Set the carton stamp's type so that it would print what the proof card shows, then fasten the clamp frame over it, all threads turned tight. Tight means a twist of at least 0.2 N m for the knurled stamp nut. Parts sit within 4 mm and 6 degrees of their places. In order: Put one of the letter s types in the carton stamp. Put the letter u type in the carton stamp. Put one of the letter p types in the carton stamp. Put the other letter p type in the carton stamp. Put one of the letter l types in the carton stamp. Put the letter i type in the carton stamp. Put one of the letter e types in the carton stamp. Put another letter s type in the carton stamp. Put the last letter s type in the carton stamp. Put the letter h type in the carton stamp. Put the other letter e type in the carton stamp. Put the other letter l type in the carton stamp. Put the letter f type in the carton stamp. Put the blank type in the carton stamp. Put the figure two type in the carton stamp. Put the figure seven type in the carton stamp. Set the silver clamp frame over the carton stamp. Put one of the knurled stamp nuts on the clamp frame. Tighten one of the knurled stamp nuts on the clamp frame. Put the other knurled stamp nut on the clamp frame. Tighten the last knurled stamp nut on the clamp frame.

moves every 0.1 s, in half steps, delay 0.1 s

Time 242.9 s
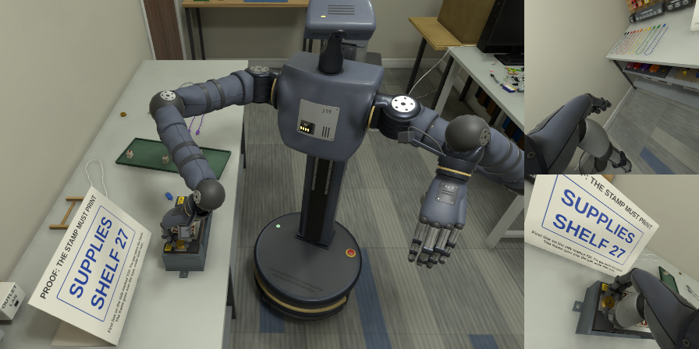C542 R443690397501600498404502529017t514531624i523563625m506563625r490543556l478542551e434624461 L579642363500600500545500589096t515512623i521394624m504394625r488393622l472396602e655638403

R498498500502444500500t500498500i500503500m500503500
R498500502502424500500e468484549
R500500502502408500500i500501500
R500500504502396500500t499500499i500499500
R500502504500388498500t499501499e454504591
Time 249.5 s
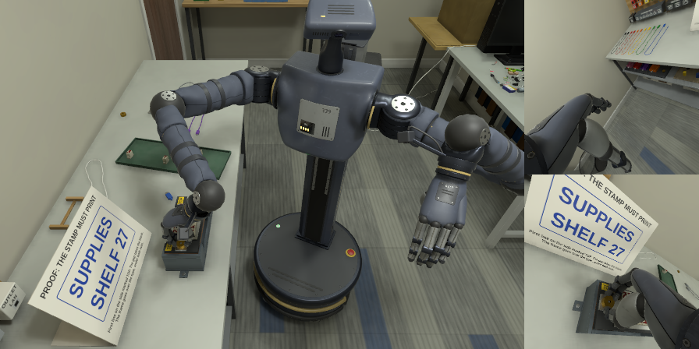C542 R443690397502600499406502533016t513533624i524564625m505562625r490543556l478542551e434624461 L579642363500600500545500589096t515512623i521394624m504394625r488393622l472396602e655638403

hold
hold
R498500496502486500500t503510497i499494498m500497499
R496500496502468500500t500501500i500499500m500499500
R496498496500450500500t500499500i500501500m500501500
R498500498500434500500t501498500i500503500m500503500e472484543
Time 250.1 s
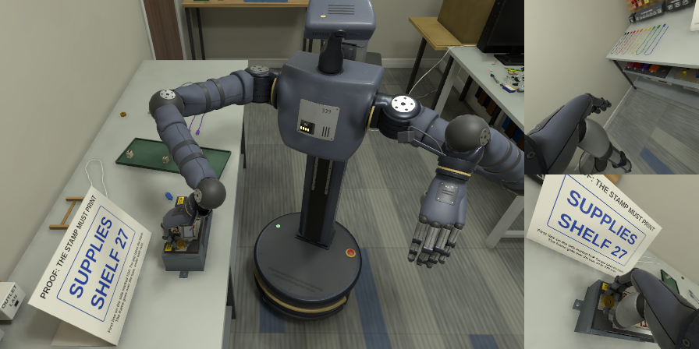C542 R443690397502600499403502523017t513532624i524564625m505562625r490543556l478542551e433623462 L579642363500600500545500589096t515512623i521394624m504394625r488393622l472396602e655638403

R500500500502414500500t501498500i500504500m500504500
R500500500502398500500i500502500
R500498502500390500500m500501500e454498587
R498498504500388500500
R498500502500390500500t500500499e466506584
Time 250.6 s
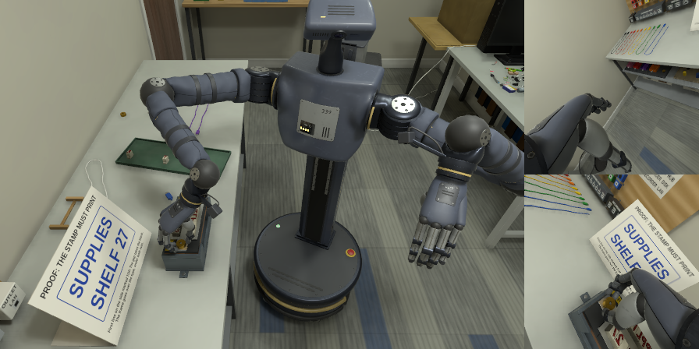C542 R443690396502600501417502445024t514528624i524568625m505567625r490543556l478542551e423621478 L579642363500600500545500589096t515512623i521394624m504394625r488393622l472396602e654638403

R498500502498396500500t500499500r500499502l500499501e477500571
R498500500498408498500l500500502
R498500500500420498500t500499500l500500502
R498500500500426500500m501500500r500499502l500500503e495506515
R498498500498430500500t501499500r500497504l501498504
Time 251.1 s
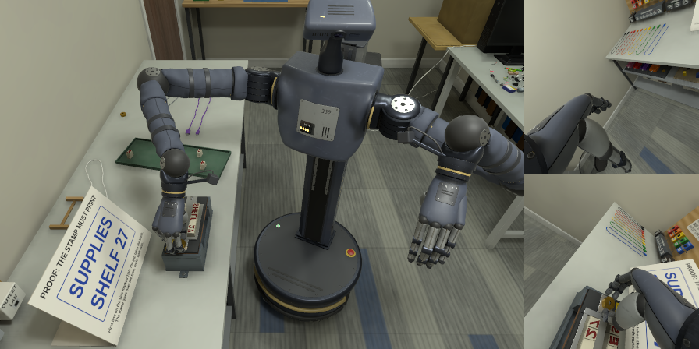C542 R443690397500600503491503400025t514527624i524568625m505567625r490542558l478542553e418622494 L579642363500600500545500589096t515512623i521394624m504394625r488393622l472396602e654638403

R498498498498432498500m501501500r500498506e496530500
R498500500500430498500l500500502e497548490
R498502500500426500500r500501503l500500502
R498502500500418500500r500500502
R500500500500410500500r500500502
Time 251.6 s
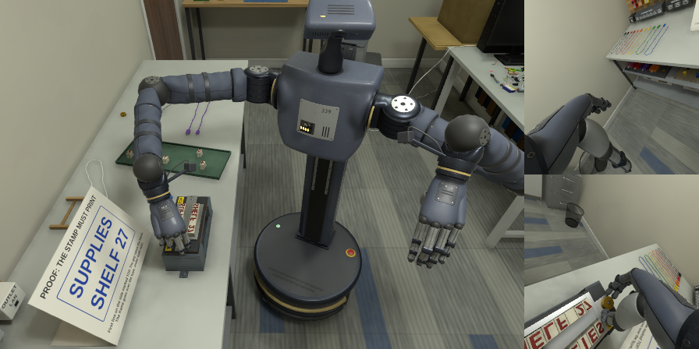C542 R443690397499600502553502415026t515526624i524568625m507568625r490540564l478540557e417630493 L579642363500600500545500589096t515512623i521394624m504394625r488393622l472396602e655638403

R500500500500400500500l500499501e525522425
R500500500498390500500
R500500498498392500500
R500500500500400502500l501500501e553498405
R500500500500416502500
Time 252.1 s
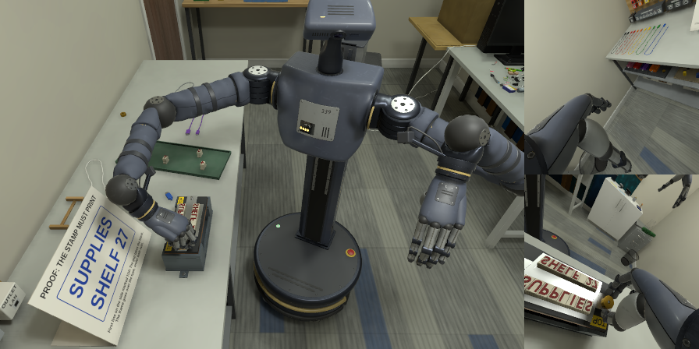C542 R442690397499600499600501491027t515526624i524568625m507568625r490540566l478539559e425636473 L579642363500600500545500589096t515512623i521394624m504394625r488393622l472396602e654638403

R498500500500434502500
R498500502502462504500
R498500500502486504500
R498500500
hold
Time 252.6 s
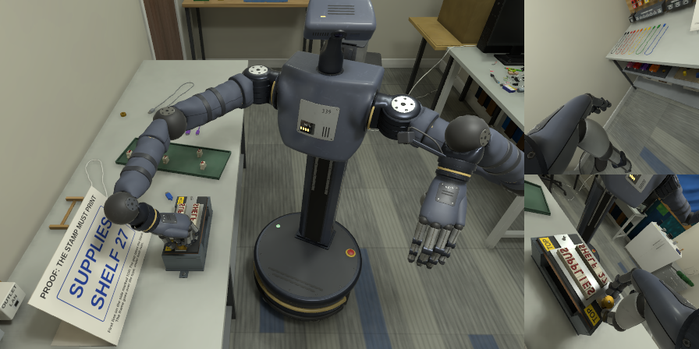C542 R442690397499600499592502539027t515526624i524568625m507568625r490540566l479539560e434636460 L579642363500600500545500589096t515512623i521394624m504394625r488393622l472396602e655638403

Rt500503500i500496500m500497500
R500500500500504500500t500505500i500495500m500495500
R500500502500508500500i500495500
R500500502500516500500t500501500i500498500m500499500
R498500500500528500500t501512497i499494498m499495498r500500498l500500498
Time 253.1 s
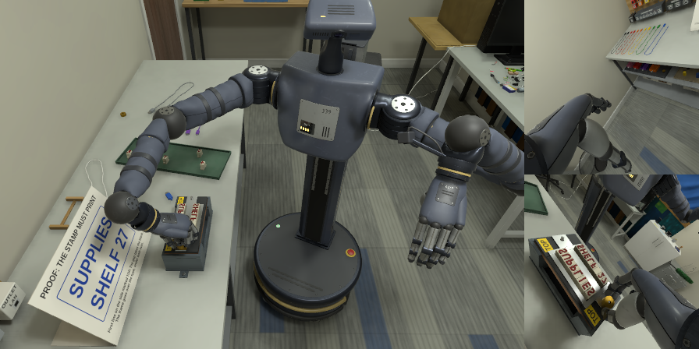C542 R442690397498600500593502535020t515529625i524564626m507564625r490540566l479539560e433636461 L579642363500600500545500589096t515512623i521394624m504394625r488393622l472396602e655638403

R498500500500550500500t503523492i498489496m499490496r500500497
R500500500500572500500t503524491i498488496m499488495l501500497e456496564
R500498500498590500500t502516494i498492497m500492496r500500497
R500498500498600500500t502514496m500493497r500500497l501500497
R500498500498604498500t501513496i499493498e458484592 Le500498500
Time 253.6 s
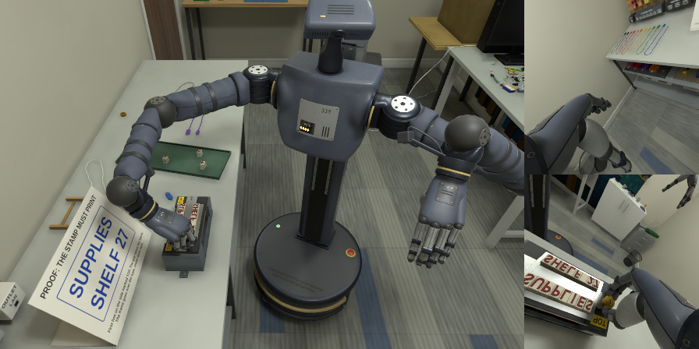C542 R442690397497600501597503476016t515532624i524563625m506564625r491540562l479539556e424635474 L579642363500600500545500589096t515512623i521394624m504394625r488393622l472396602e655638403

R500498498500604498500t502517494i499491497m500491496r500500497l500500498
R500498498500596498500t502520493i498490497m500490496l500500498
R500498498498586500500r499500497l500500498
R500498498498580500500r499501498l500501498e495460531
R500498498498574500500m499491496
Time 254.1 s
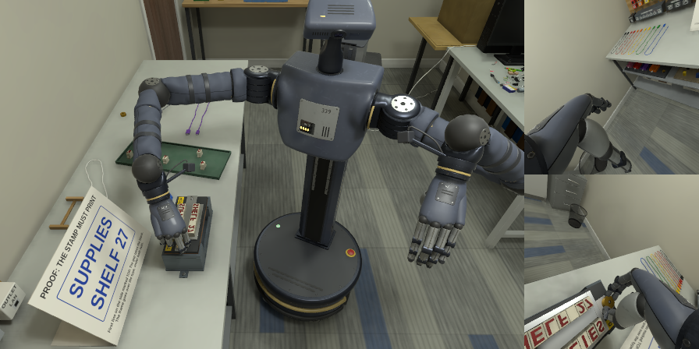C542 R443690397499600502544503410016t515532624i523562625m507563625r490540558l479540553e417630493 L579642363500600500545500589096t515512623i521394624m504394625r488393622l472396602e655638403

R500498498500572498500
R500498498500572498500t502519493i499491497r500501499l500501499
R500498498500578500500t502516494i499492497m500493497e504496484
R500498498502588500500t502517494m500492497r500501499
R500498498502598500500t503519493i499491497m499491496r500502499
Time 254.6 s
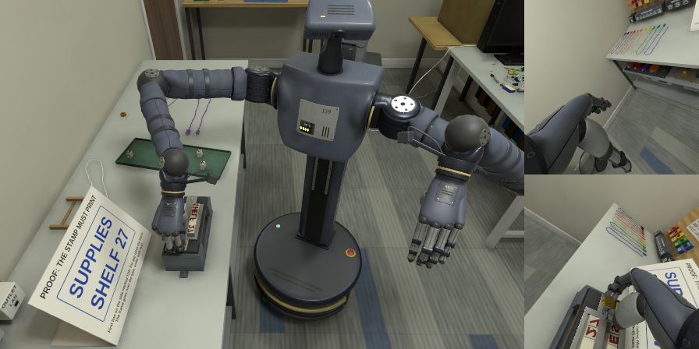C542 R443690397501600502477502403016t515531624i524562625m506564625r490541557l478541551e417624494 L579642363500600500545500589096t515512623i521394624m504394625r488393622l472396602e655638403

R500498498500606502500t503521492i498491497m499490496
R500498498500610502500
R500498498502612500500t503523492i498489497m500488496
R500498500502610500500e548494409
R500498500502606500500e550490417
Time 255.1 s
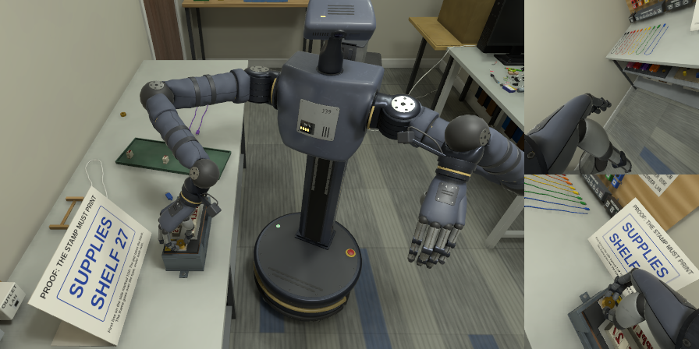C542 R443690397503600500406503465016t514532624i524562625m506563625r490543556l478541551e424624477 L579642363500600500545500589096t515512623i521394624m504394625r488393622l472396602e655638403

R500498500502594502500t504521493i498491497m500490496
R502500502504578500500t504518494i499492497m500491496l500501500
R502500502502556500500t504516495i499494498m499492497e529500463
R502498502502528500500t503514496m499493497
hold
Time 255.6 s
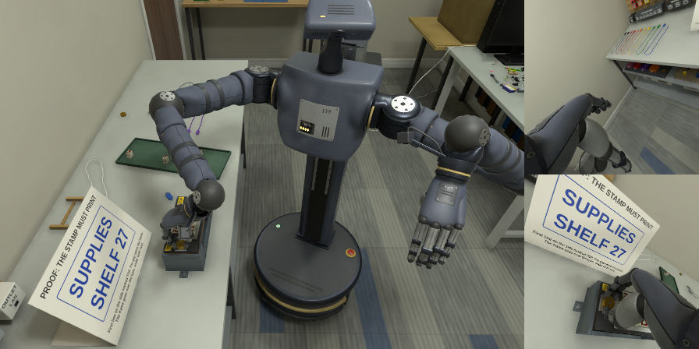C542 R443690397501600498405502533016t514531624i524562625m506563625r490543556l478542551e434624461 L579642363500600500545500589096t515512623i521394624m504394625r488393622l472396602e655638403

R500500502t502509498i499496499m500495498
hold
hold
Rt502510497
hold
R500498502
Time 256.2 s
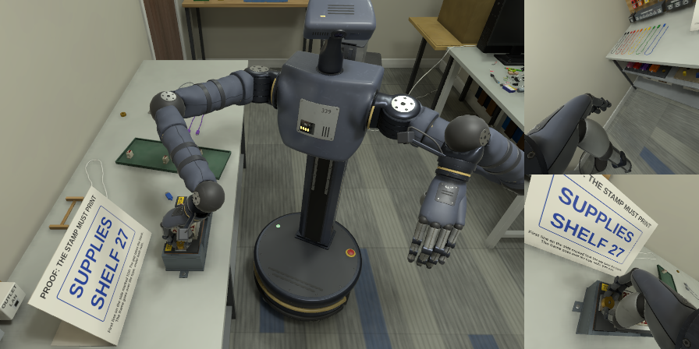C542 R443690397502600499406502533017t515531624i524562625m506563625r490543556l478542551e434624460 L579642363500600500545500589096t515512623i521394624m504394625r488393622l472396602e655638403

hold
Rt502512497
hold
R500498502500498500500t501510497
R500500502500486500500t500503499i500498499m500498499
R500500502500470500500t500499500i500501500m500501500
R500498502500452500500t500498500i500502500m500502500
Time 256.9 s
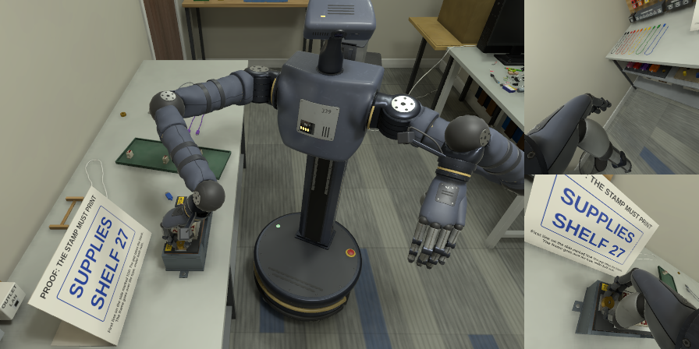C542 R443690397502600499404502529018t515530624i524563625m506563625r490543556l478542551e434623461 L579642363500600500545500589096t515512623i521394624m504394625r488393622l472396602e655638403

R500498502500434500500t499497500i500503500m500504500e472484543
R500500500500414500500m500503500
R500500500500398498500
R500500502500390498500i500502500r500499502l500499502e456496585
R500498502498388500500r500498504l500498503
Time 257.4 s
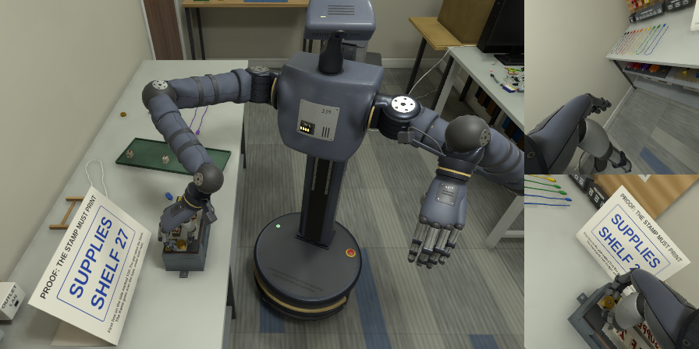C542 R443690397502600502407502464025t515527624i524566625m506567625r490543556l478542551e426621474 L579642363500600500545500589096t515512623i521394624m504394625r488393622l472396602e655638403

R500498502498392500500r500499504l501498503
R500500500498400498500r500499504l501499504e476504569
R498500498498410498500r500499504l501499504e487494549
R498498498498420498500r500499504l500499504
R498498500498428498500r500500502l500500502
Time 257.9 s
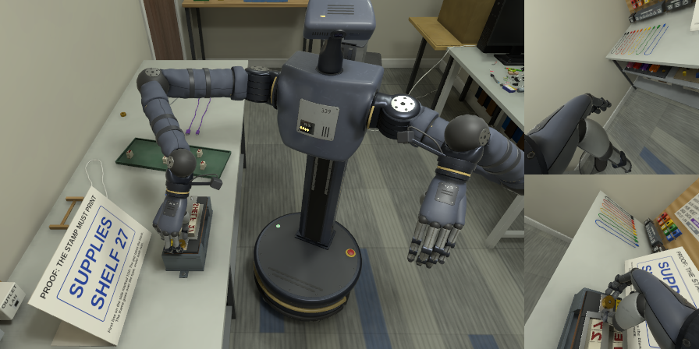C542 R443690398500600503475503403026t515527624i524568625m506568625r490541562l479540557e418621492 L579642363500600500545500589096t515512623i521394624m504394625r488393622l472396602e655638403

R498498500498432498500r500500502l500500502
R498498498498430500500r500500502
R498500498500428500500e497552490
R500500498500426500500e499572484
R498502500500416500500e509582465
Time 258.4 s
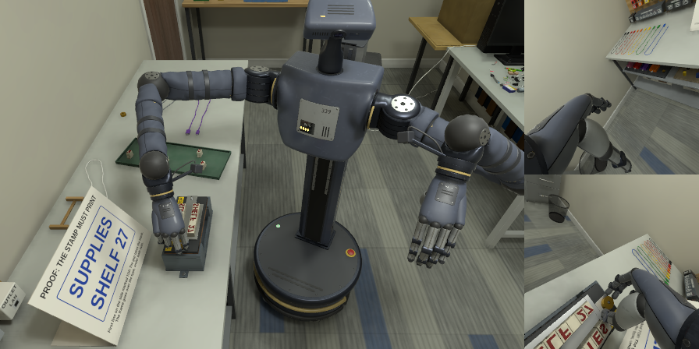C542 R443689397499600502540502408026t515527624i524568625m506568625r490540566l478539560e417628494 L579642363500600500545500589096t515512623i521394624m504394625r488393622l472396602e655638403

R498502502500402500500
R500502502500398500500
R500498498498400500500
R502498498500414502500
R500500500500430502500
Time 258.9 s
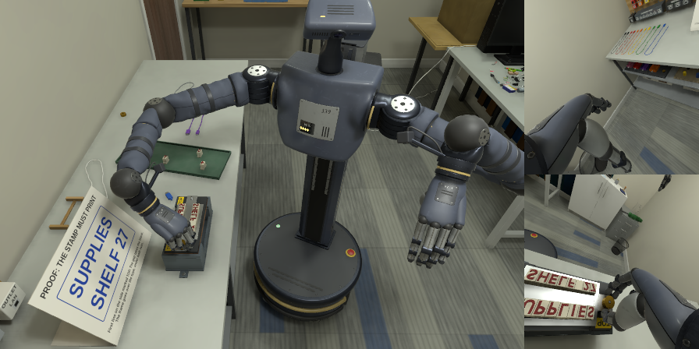C542 R442690398499600500595501470026t515527624i524568625m506568625r490540566l478539560e422641479 L579642363500600500545500589096t515512623i521394624m504394625r488393622l472396602e655638403

R498500500500458502500
R498498500500484502500
hold
hold
hold
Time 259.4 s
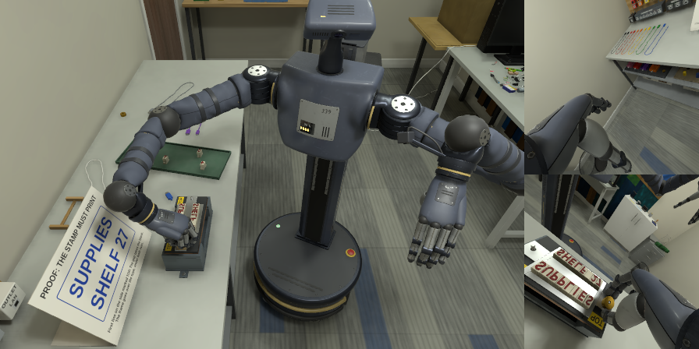C542 R442689397498600500600502503026t515527624i524568625m506568625r490540566l478539560e427641470 L579642363500600500545500589096t515512623i521394624m504394625r488393622l472396602e655638403

hold
hold
R500500498
hold
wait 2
Rt500505500i500495500m500495500
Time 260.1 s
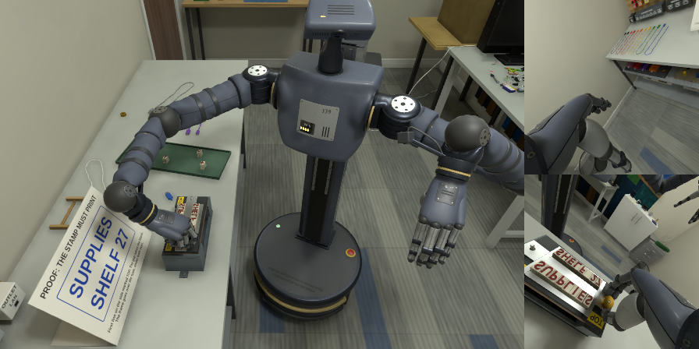C542 R442690397498600500600502503026t515527624i524568625m506568625r490540566l478539560e427641470 L579642363500600500545500589096t515512623i521394624m504394625r488393622l472396602e655638403

R502500498
Ri500495500m500495500
Rt500499500i499500500m500495500
Rm500498500
Rt501513497i499492498m500495498r500500499l500500499
Rt502523492i498487496m500491495r500500497l501500497
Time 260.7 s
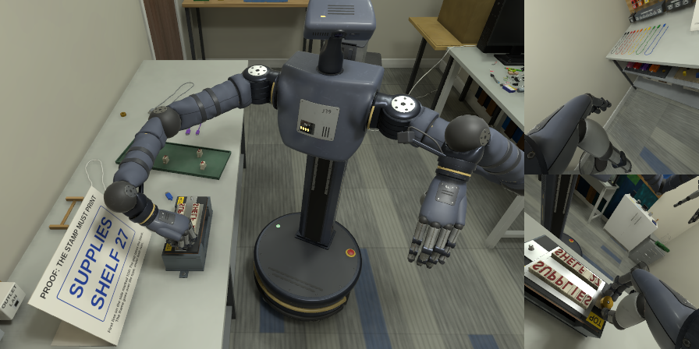C542 R443689397498600500600502503019t515529624i524565626m506562626r490540566l478539560e427641469 L579642363500600500545500589096t515512623i521394624m504394625r488393622l472396602e655638403

Rt502521493
Rt502522492i498487496m499490495r500500497l501501497
Rr500500497
Rr500500497l500500498
Rt503522492m500491496r500500497l500500498
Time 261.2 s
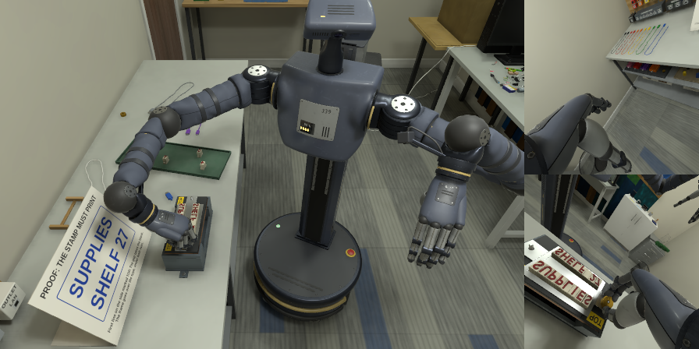C542 R442690397498600500600502503015t515532624i524563626m505560624r490540561l479540556e427641469 L579642363500600500545500589096t515512623i521394624m504394625r488393622l472396602e655638403

hold
Rr500501497l500501498
hold
R500500502
R500502502r499501499l500501498
R500504502500502500500
R500504502502514500500t503524491i498486495
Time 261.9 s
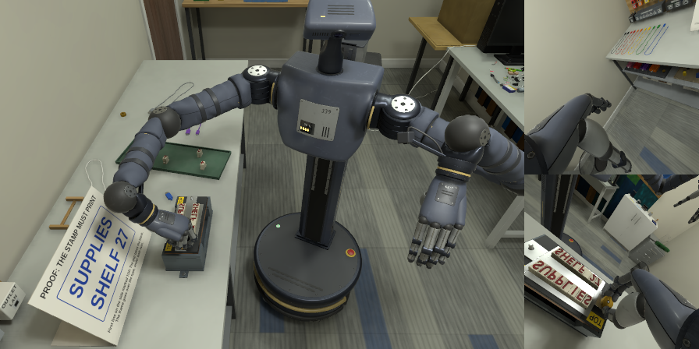C542 R442690397498600500600502503015t515532624i524563626m506560624r490541557l479541552e427641470 L579642363500600500545500589096t515512623i521394624m504394625r488393622l472396602e655638403

R500504502502528500500t504527489i497484494m500489495r500501499
R500504502500536500500t505530487i497483494m500488495
R500504502500538500500t506531486m499487494r500501499e479498538
R500504502500540500500i497483494
R500504500500540500500
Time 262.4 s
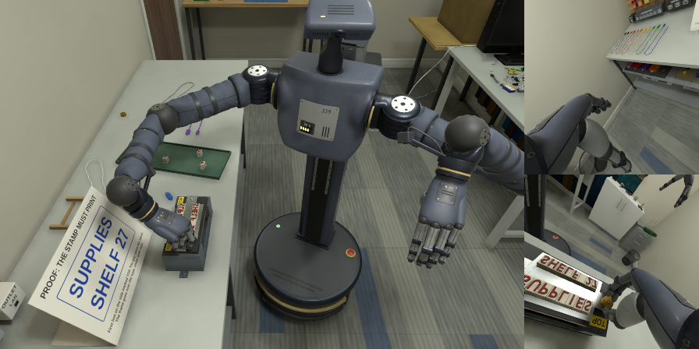C542 R442690397498600501598502479014t513532624i524562625m506561625r490543556l478542551e424641476 L579642363500600500545500589096t515512623i521394624m504394625r488393622l472396602e655638403

R500504500500540500500
R500504500500540498500
R500504500500540498500
R500504500500540500500
R502502500500542500500e489490531
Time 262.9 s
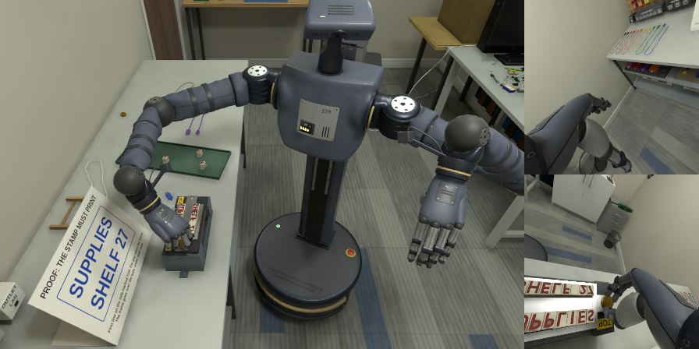C542 R442690397499600501584502446014t514532624i524563625m505560624r490543556l478542551e420641485 L579642363500600500545500589096t515512623i521394624m504394625r488393622l472396602e655638403

R502502500500542500500
R502504500500540500500t507531486i497482493
R500504500500540500500
R502502500500540500500
R502502500500540500500
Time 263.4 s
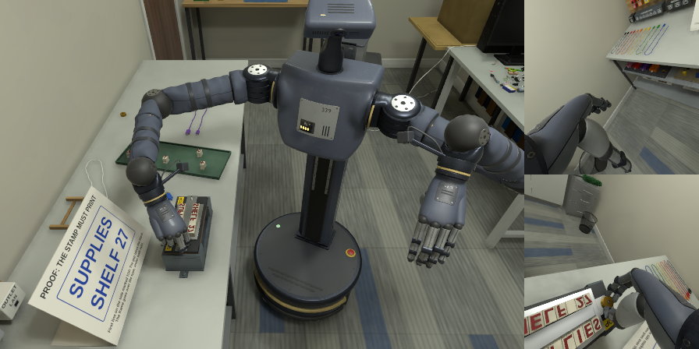C542 R442690397499600502558502419014t514532624i524563625m505560624r490543556l478542551e417639493 L579642363500600500545500589096t515512623i521394624m504394625r488393622l472396602e655637404

R502502500500538500500e495484515
R502502500500540500500
R502502500500540500500
R502502500500540500500
R502502500502540500500
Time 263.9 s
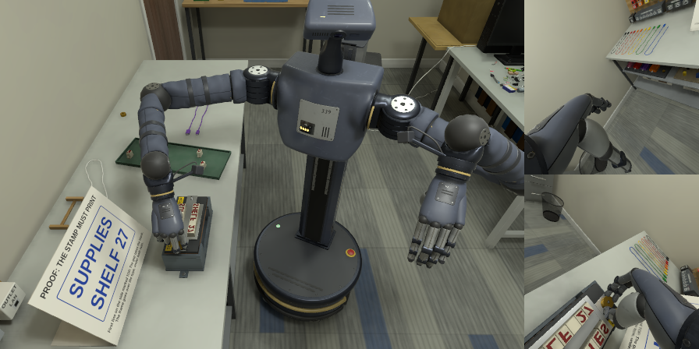C542 R442690397500600502526502403014t513532624i524562625m505560624r490543556l478542551e416636497 L579642363500600500545500589096t515512623i521394624m504394625r488393622l472396602e655638403

R502502500502540500500
R502504500500540500500
R502504500500540500500
R502504500502540500500
R502504498502540500500t509531486i496481493m501488495e502494484
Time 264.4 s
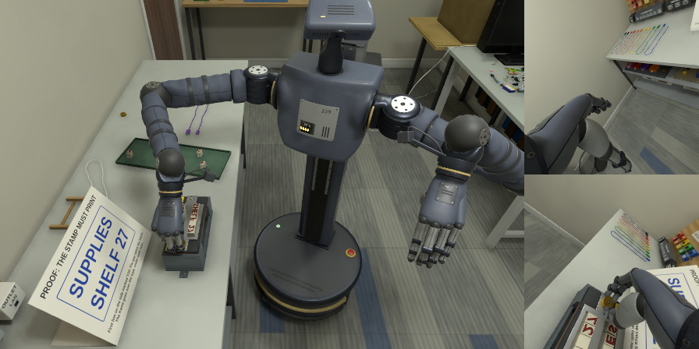C542 R442690397501600501489501401014t513532624i524562625m505560624r490543556l478542551e416635496 L579642363500600500545500589096t515512623i521394624m504394625r488393622l472396602e655638403

R502504498500540500500
R502504500500540500500
R502504500502540500500
R502504500502538500500
R502504500502524500500
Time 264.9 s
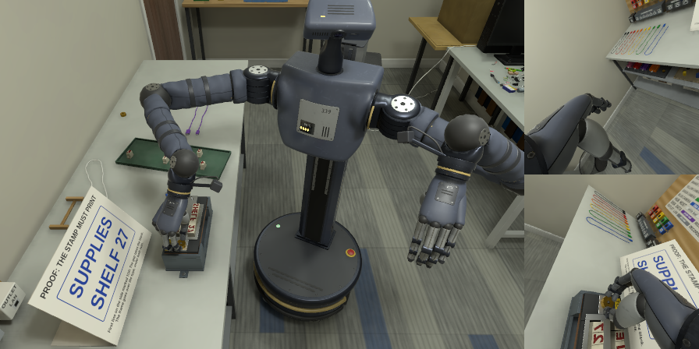C542 R442690397501600501455501411015t512532624i523562625m507561625r490543556l478542551e417634492 L579642363500600500545500589096t515512623i521394624m504394625r488393622l472396602e655638403

R502504500502510500500t512532486i498482493
hold
hold
R502504498502518500500
R502504498502538500500
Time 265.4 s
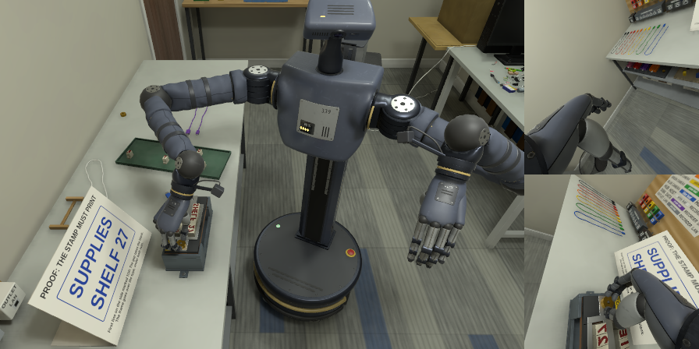C542 R442690397501600501446502416014t512532624i524562625m507561625r490543556l478542551e418635490 L579642363500600500545500589096t515512623i521394624m504394625r488393622l472396602e655638403

R502504500500546500500e511496465
R502504500500542500500t513532485m498486493
R502504498502528500500
Rt515532485i496482492
hold
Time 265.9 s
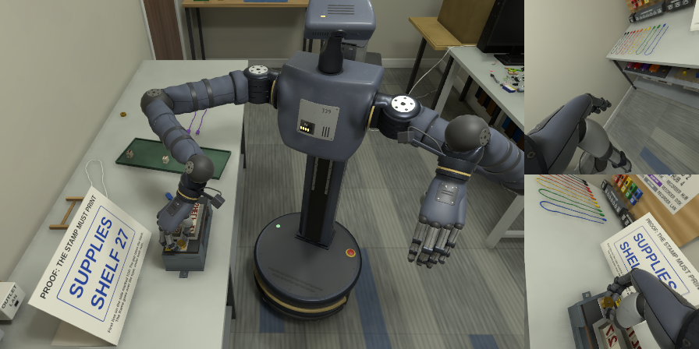C542 R443690397501600500422501437014t510532623i524561625m506562625r490543556l478542551e420634483 L579642363500600500545500589096t515512623i521394624m504394625r488393622l472396602e655638403

Rt517532485m500486494
R502502500500504500500
R502504500500520500500
R502504498502532500500
R504504498502526500500
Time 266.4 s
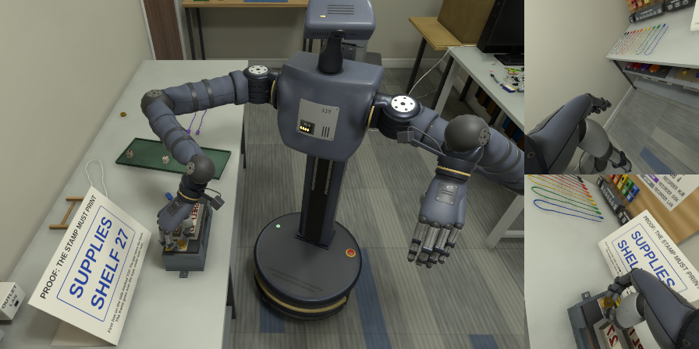C542 R443690397502600500418501442014t511532623i523562625m507562625r490543556l478542551e421634481 L579642363500600500545500589096t515512623i521394624m504394625r488393622l472396602e655638403

Rt518533485
hold
hold
R500500500500500500500
Rt519533484
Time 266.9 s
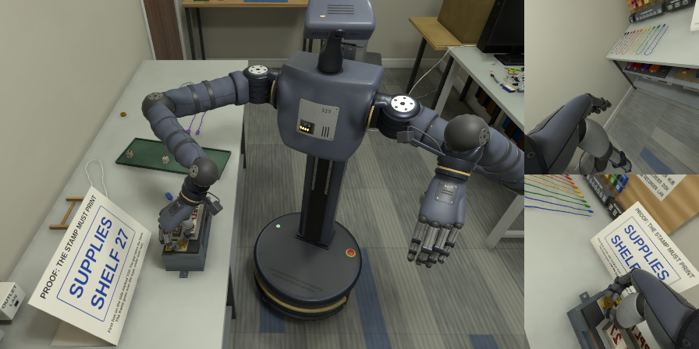C542 R443690397501600500413501451014t511532624i523562625m507562625r490543556l478542551e422635479 L579642363500600500545500589096t515512623i521394624m504394625r488393622l472396602e655638403

hold
hold
R500500500500500500500
hold
hold
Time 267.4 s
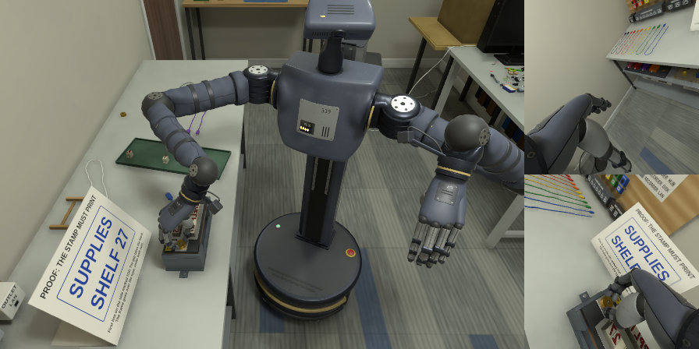C542 R442690398501600500414501450015t512532624i523562625m507561625r490543556l478542551e422635480 L579642363500600500545500589096t515512623i521394624m504394625r488393622l472396602e655638403

hold
Rt515531486
Rt509516495i499491497m499494498
Rt500499500i500501500m500501500
Rt500498500i500502500m500502500
Rt501497500i499503500m501503500
Rt501497500i499503500m500504500
Rt502493500i500506500m500507500r500499502l500499502
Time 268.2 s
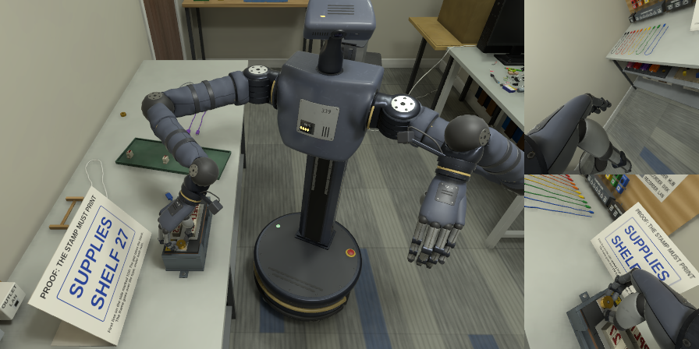C542 R443690397501600500413501450021t512529624i523566625m507564625r490543556l478542551e422635479 L579642363500600500545500589096t515512623i521394624m504394625r488393622l472396602e655638403

Rt503494500i501504500r500499504l500499503
Rt502497500i501502500m500503500r500497505l501497504
Rr500499506l501499505
hold
R500486500502504500500r500501503l500500503
